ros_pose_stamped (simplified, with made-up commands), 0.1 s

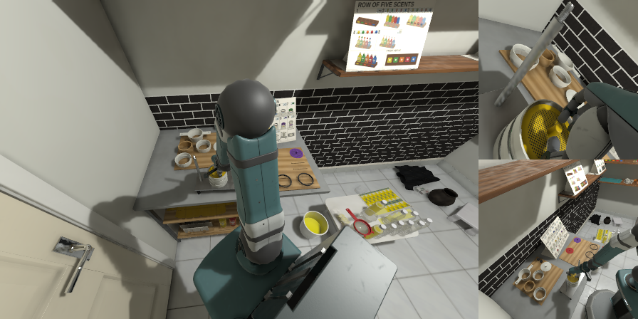R 464 -113 934, 6 -1 -100, 95 -31 6, 14, tips 17 26 106, 17 67 108, 6 43 70. Base. Head -39 49. Camera 0 123 1598, 51 -42 -75, -63 -77 0
pose: {position: {x: 0.4638, y: -0.1134, z: 0.9337}, orientation: {x: 0.809, y: 0.587, z: 0.018, w: 0.022}}
gripper: {position: 0.0141}
thumb: {thumb_x: 0.0170, thumb_y: 0.0261, thumb_z: 0.1061}
index: {index_x: 0.0172, index_y: 0.0671, index_z: 0.1075}
middle: {middle_x: 0.0064, middle_y: 0.0433, middle_z: 0.0698}
base: {forward: 0.0000, left: 0.0000, turn_left: 0.000}
head: {pan: -0.688, tilt: 0.849}

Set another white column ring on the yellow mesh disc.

pose: {position: {x: 0.4638, y: -0.1134, z: 0.9411}, orientation: {x: 0.809, y: 0.588, z: 0.019, w: 0.022}}
gripper: {position: 0.0128}
thumb: {thumb_x: 0.0168, thumb_y: 0.0271, thumb_z: 0.1062}
index: {index_x: 0.0170, index_y: 0.0667, index_z: 0.1079}
middle: {middle_x: 0.0064, middle_y: 0.0434, middle_z: 0.0734}
base: {forward: -0.0001, left: 0.0000, turn_left: 0.000}
